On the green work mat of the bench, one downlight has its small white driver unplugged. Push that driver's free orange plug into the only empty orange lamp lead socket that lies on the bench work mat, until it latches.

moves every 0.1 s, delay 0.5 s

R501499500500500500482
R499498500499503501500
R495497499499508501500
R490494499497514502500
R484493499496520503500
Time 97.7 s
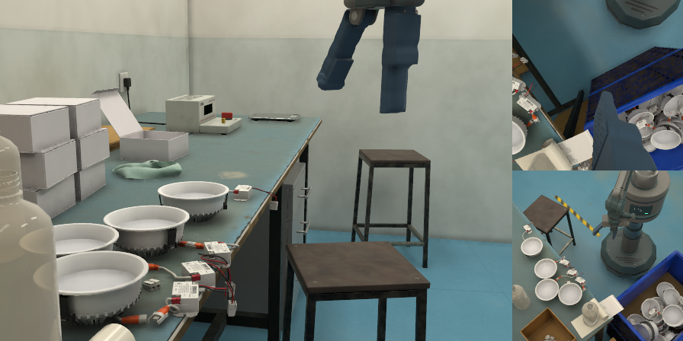C513 R538520409499600501556501417090e606391425

R479491499495527504500
R475490498494532505500
R472489498494534506500
R472489499494534506500
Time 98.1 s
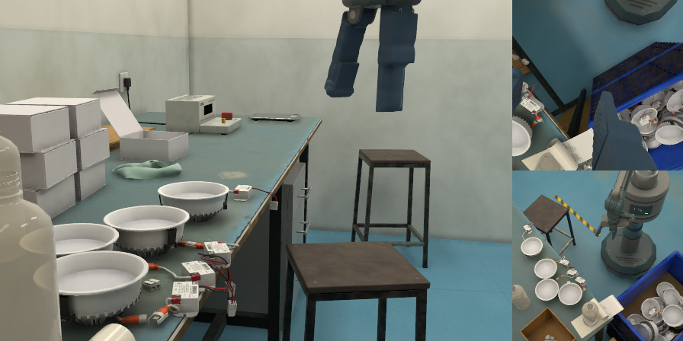C513 R536520409498600499550500413072e606391425

R472489499494535506500
R472489498493535506500
R472488498493535506500
R473488499493534506500
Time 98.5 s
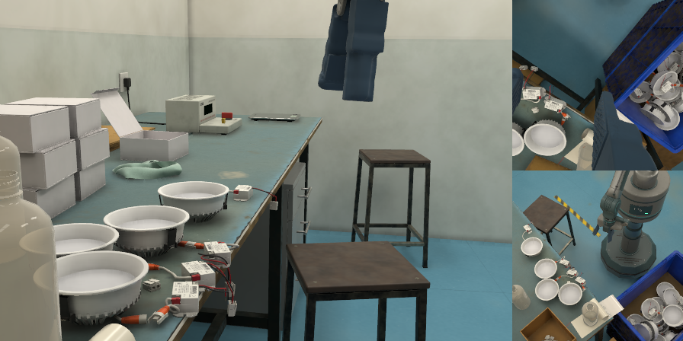C513 R527517409491599494513495401072e604391426

R473489500494534506500
R473489500494535506500
R472489499494535506500
R472488500493535506500
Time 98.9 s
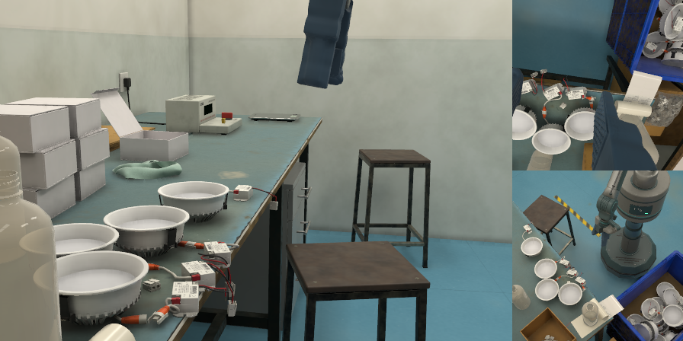C513 R515513408480598492466485407072e603392427

R473489500493535505500
R474489501494535505500
R474488500494535506500
R473488500494535506500
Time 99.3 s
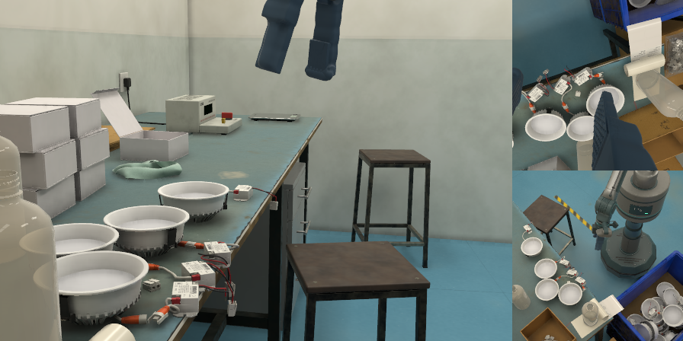C513 R503509408469595495429474435072e601394426

R475489500494533506500
R478491501495530505500
R483492501496524504500
R488493500497517503500
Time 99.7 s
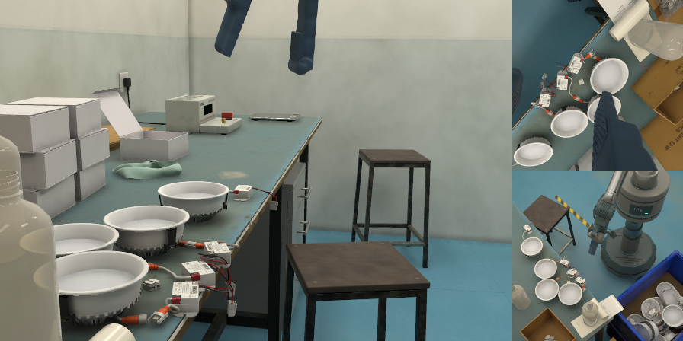C513 R492505409463593503409464478072e597396424

R494495500498510503500
hold
R501498500500501501500
hold
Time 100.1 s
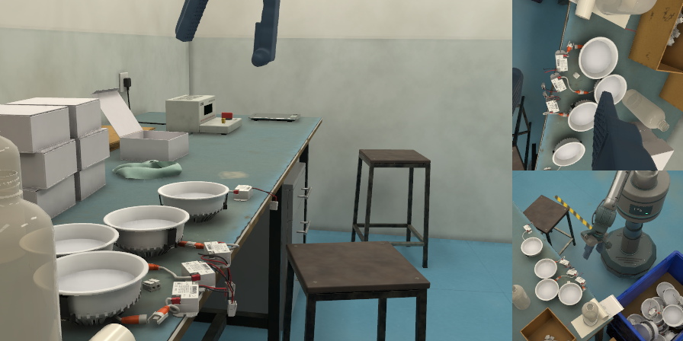C513 R481501409460591513412458521072e592401421

hold
hold
hold
R503497500
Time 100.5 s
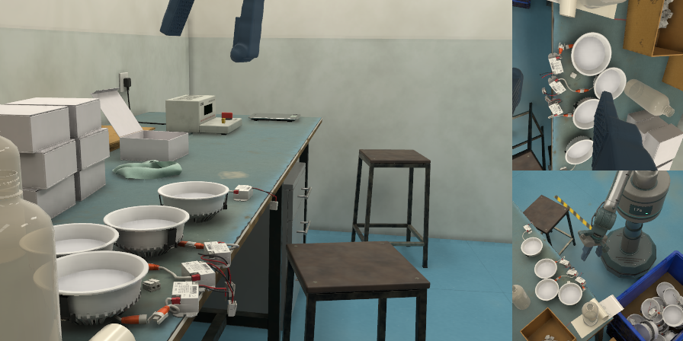C513 R479500409459590516416456533072e590403420

R504497499
R503497499
hold
hold
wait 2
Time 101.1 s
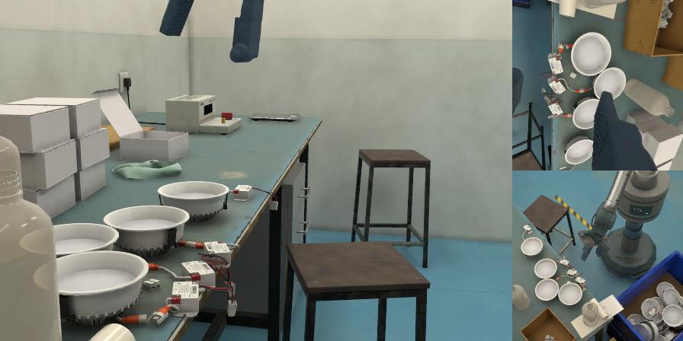C513 R478500409459590516416456533072e590403420

R502500500
R502504500e497509499
R502510500e497515499
R502515500e498521499
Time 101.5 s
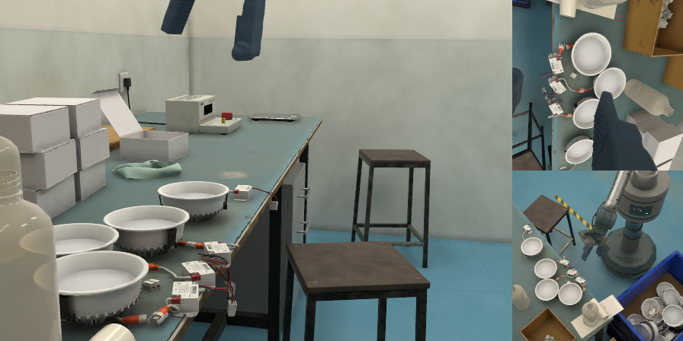C513 R479499409459590516416456533072e590403420

R501518500e498523499
R502523500e497526498
R502527500e495528498
R502528499e495528498
R501524499e496527498
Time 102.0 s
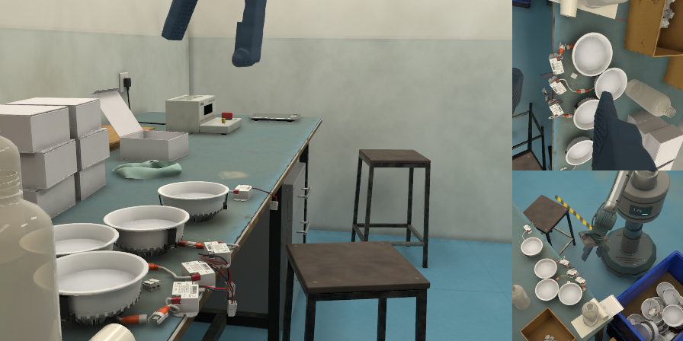C513 R479502409459590516416456533072e590405420

R501521500e497526499
R502521500e498526499
R502521500e498526499
R502522499e497526499
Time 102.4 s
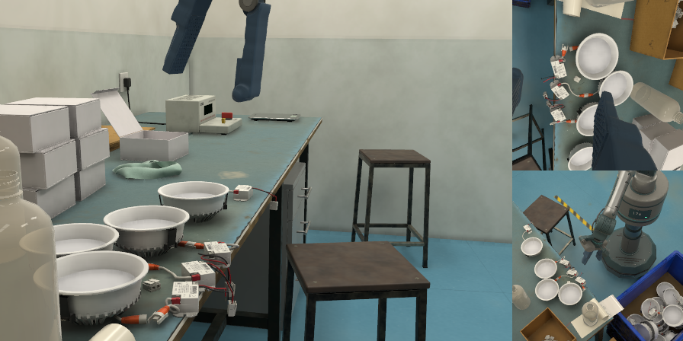C513 R479512409459590516416456533072e590414420

R501522500e497526499
R501521500e497526499
R501521500e497526499
R502522500e497526499
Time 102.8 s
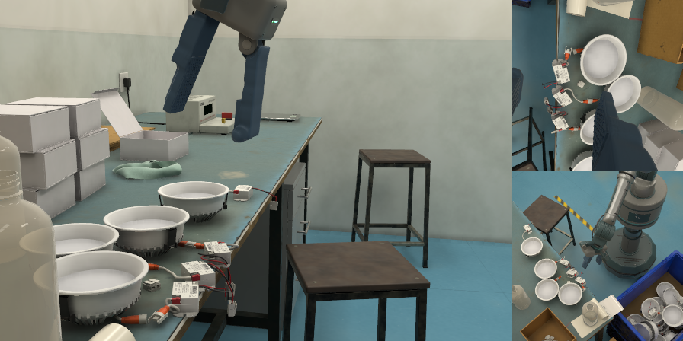C513 R479522409459590516416456533072e590424420

R502523500e497526499
R502521500e498525499
R501520500e498525499
R501521499e497526499
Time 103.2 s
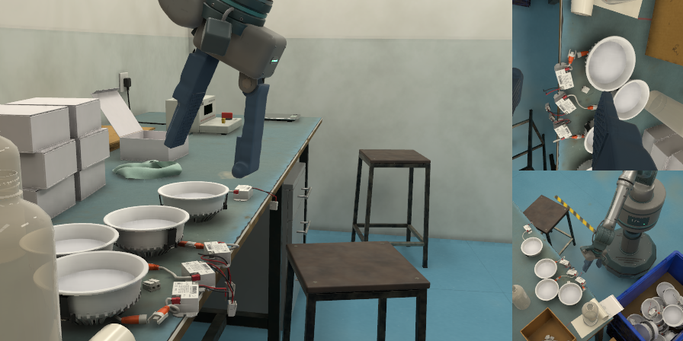C513 R479531409459590516416456533072e590434420

R501522499e497526499
R502521500e498525499
R502520500e498525499
R502522500e497526499
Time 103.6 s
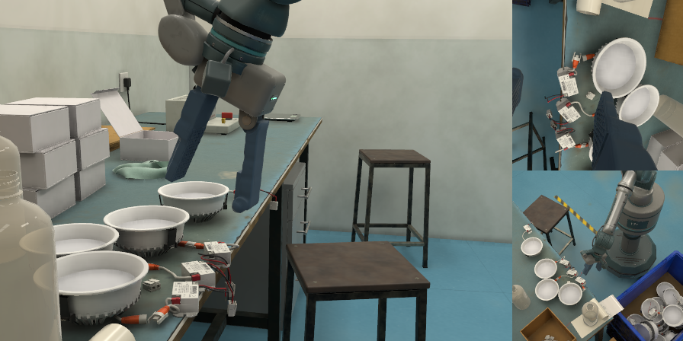C513 R479540409459590516416456533072e590443420

R501522500e497526499
R501521500e498525499
R501516500e499524499
R502512500e499521499
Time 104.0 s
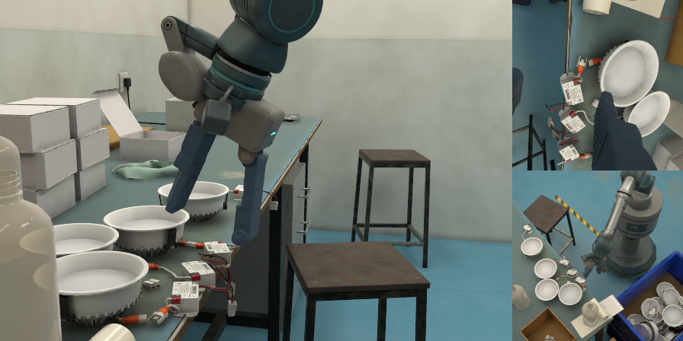C513 R479550409459590516416456533072e590452420

R502507500e499514499
hold
R501500499
hold
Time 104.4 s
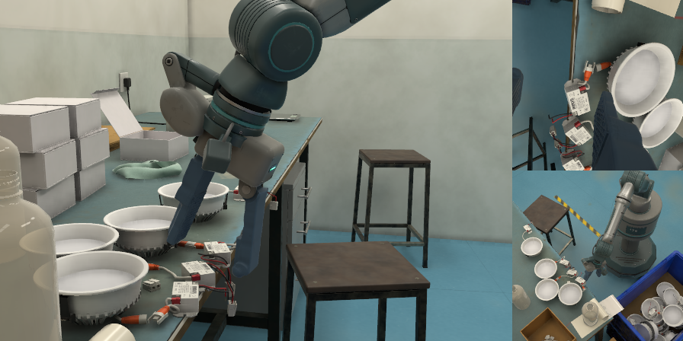C513 R479559409459590516416456533072e590462420

hold
hold
hold
R484499500502502505469
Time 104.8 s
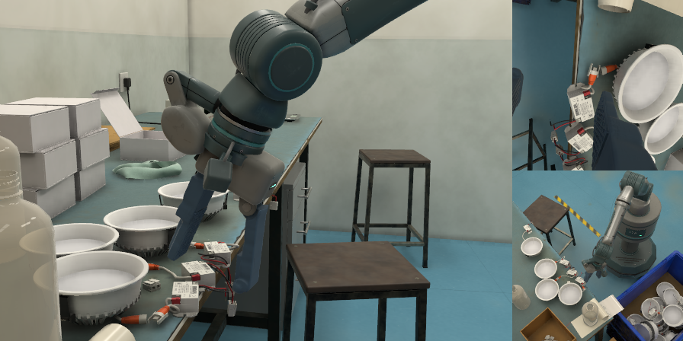C513 R479563409459590516416456533072e591467420

R468499500504503509460
R463501499505504510460
R470501500504503509460
R481506500503502506481
R491513501
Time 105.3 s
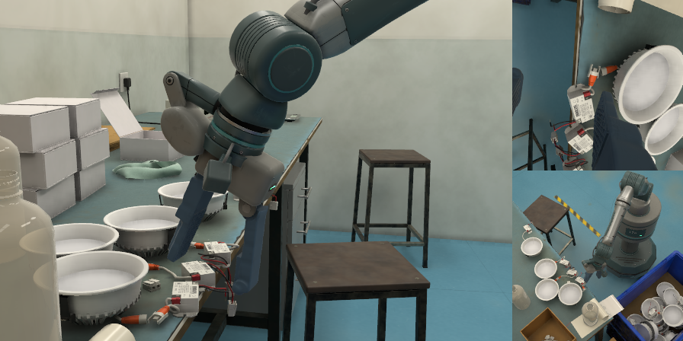C513 R479563409459590516416456533072e590467420

R498517501
R501516501500500501500
R501512500
R501509499
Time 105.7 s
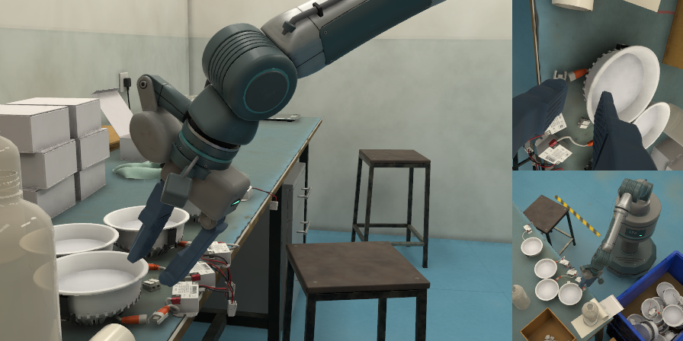C513 R466564409450584523424445534032e584474417

hold
hold
hold
R502499500500500500482
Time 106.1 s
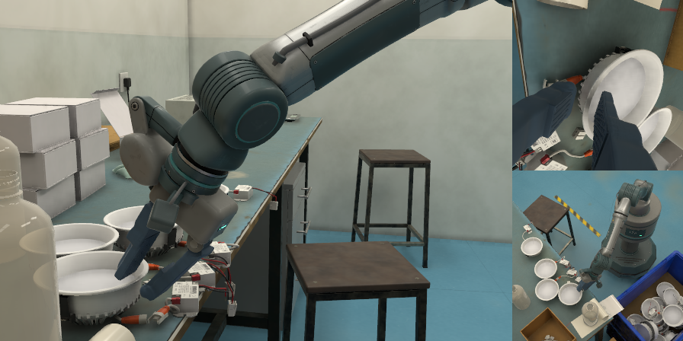C513 R463570409448582524425443534024e581477416

hold
hold
hold
R502498499
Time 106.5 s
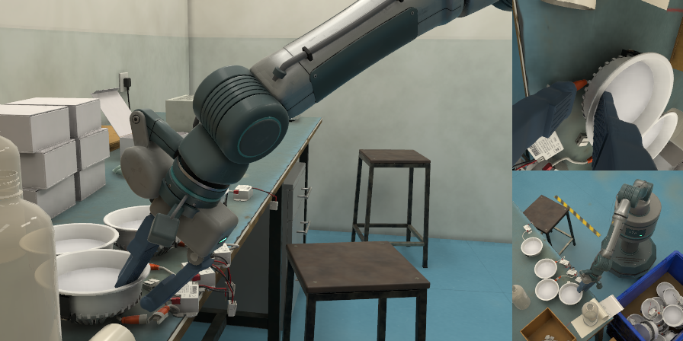C513 R463572409448582524425443534024e580478416

hold
hold
hold
R498498501500492500500
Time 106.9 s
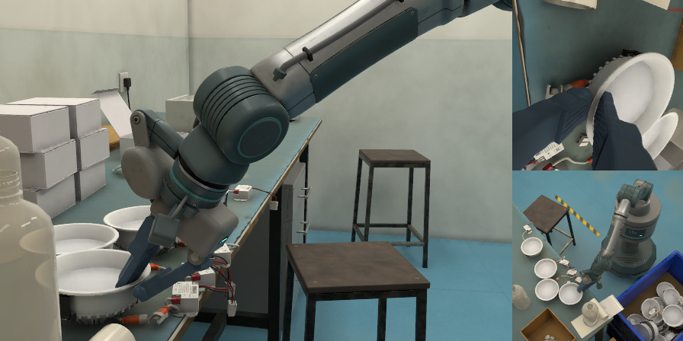C513 R463573409448582524425443534008e580478416

R494498501500485500500
R493498502499484501500
R494499502499487501500
R495499501500488501500
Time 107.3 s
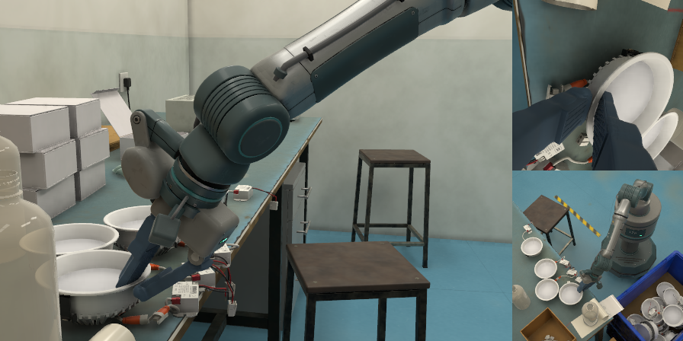C513 R464573409448582524425443534008e580478416

R494499501500488500500
R494499501500489500500
R493499501500489500500
R494499501500489501500
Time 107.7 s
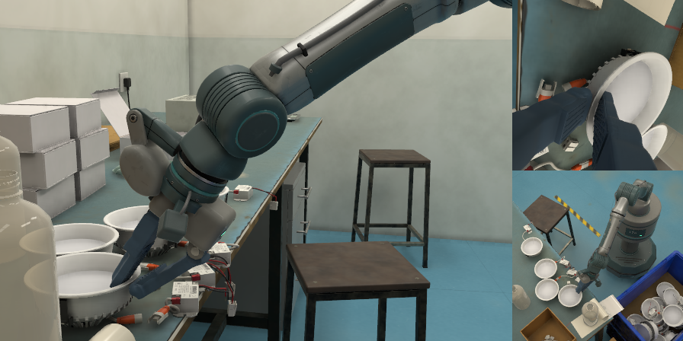C513 R461572409445582514421443521008e581477419

R494499501500489501500
hold
R499499500500497500500
hold
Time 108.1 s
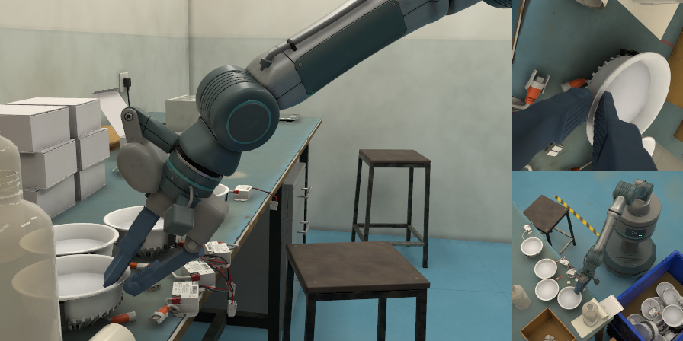C513 R459572410443582506418443509008e580477422

hold
hold
R501499500500500500516
R500499500
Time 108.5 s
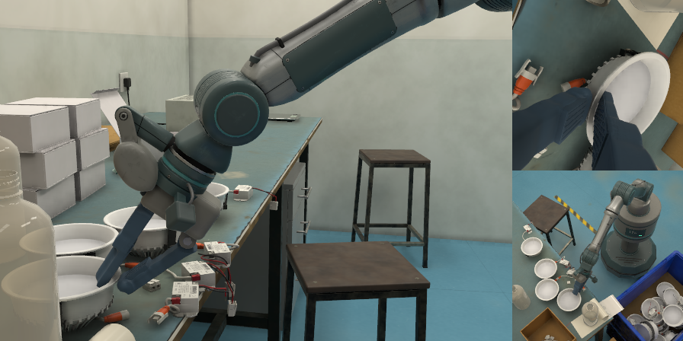C513 R457572410443582499418443498008e579478424

hold
hold
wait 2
R501496500
R501492500
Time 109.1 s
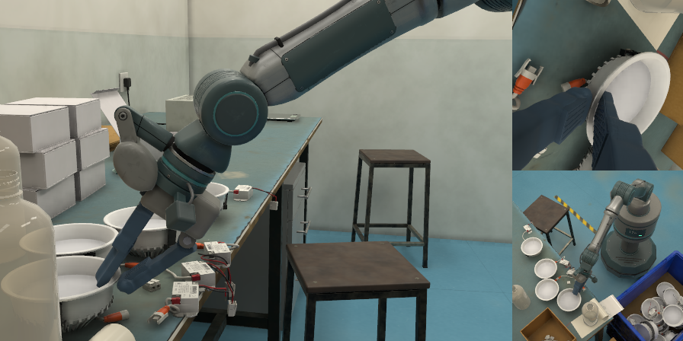C513 R457572410443582498418443497011e579478424

R501486500
R502479499
R504480499496502499500
R507488499490505496500
R510496500485508494500
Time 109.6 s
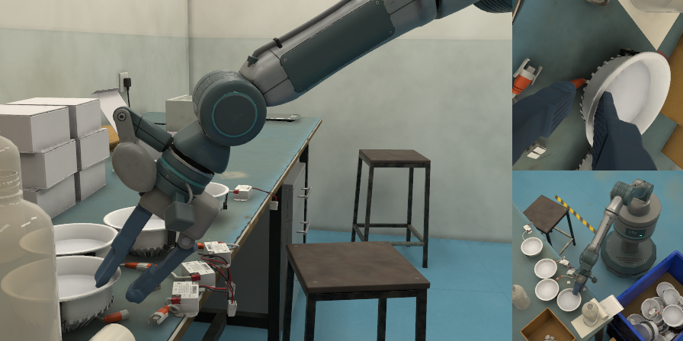C513 R456572410443582498418443497024e578478425

R511499499483509493500
R512499499483509494500
R512500499483508494500
R511501499483508494500
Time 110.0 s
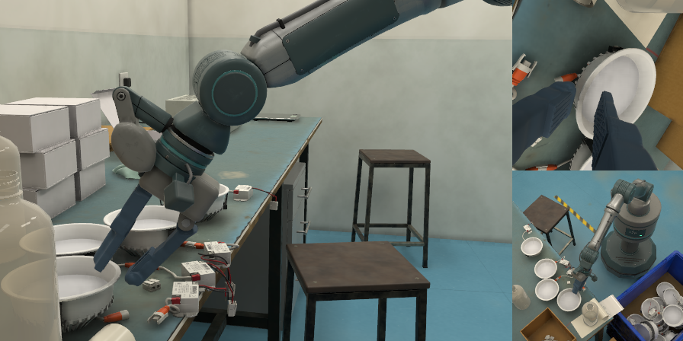C513 R457566410443582498418443499024e580476425

R510500500484508493500
R510501499484508493503
R510503499484508494500
R510506499485508495500
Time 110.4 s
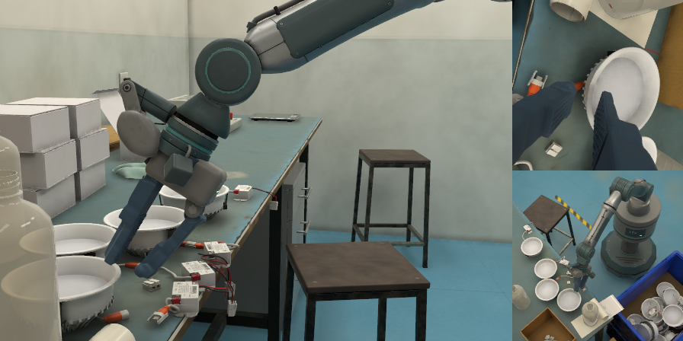C513 R460566410449585486414453520024e581475429

R510506499485507494500
R510510500485507494500
R509517500485507494500
R508518500489506496500
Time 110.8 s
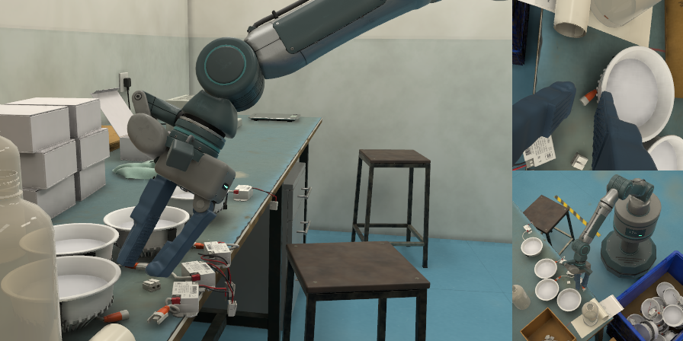C513 R464567410455585472414467540024e581474433

R505510500494503498500
R502500499498501500503
hold
hold
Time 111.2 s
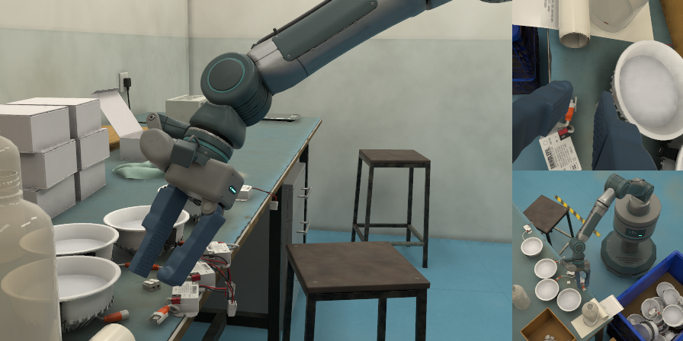C513 R468570410457581459417484554027e580475437

hold
hold
hold
R502505498500499500496
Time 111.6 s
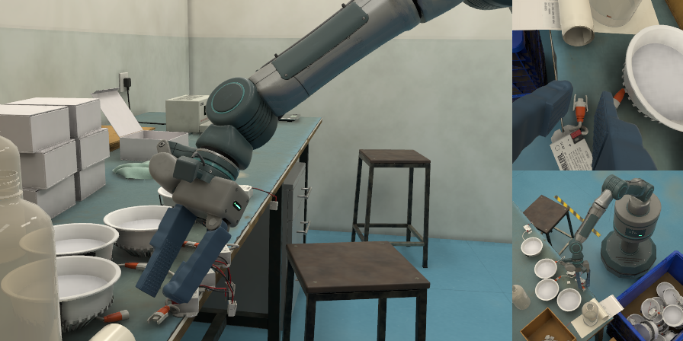C513 R470575410458578453420493560027e579477438

R501511497
R500514496500499500500
R499510497
R500506497
R501502498500500501494
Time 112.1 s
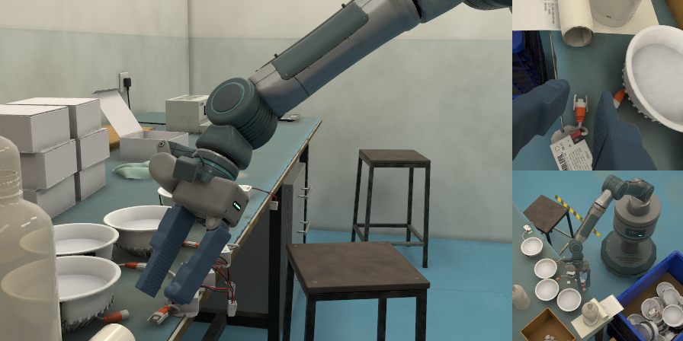C513 R469575410458578453420493560030e579477438

hold
R502499500500500500496
R502499499
R502499499
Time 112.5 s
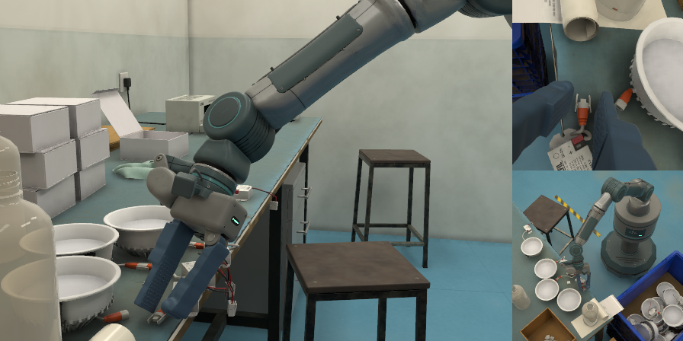C513 R469580408459578452419493559026e577479438

hold
R502499500500500500496
hold
hold
